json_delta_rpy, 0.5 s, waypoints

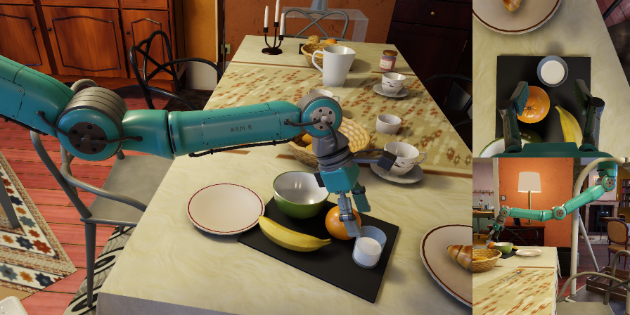R 919 -617 102, 14 -48 -87, -96 -28 0, 70. Camera 347 -816 595, 61 58 -54, 70 -72 2

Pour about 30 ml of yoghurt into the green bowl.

{"arm": {"position": {"x": 3.8, "y": -23.4, "z": -28.5}, "rotation": {"roll": -1.6, "pitch": -0.5, "yaw": 1.8}}}
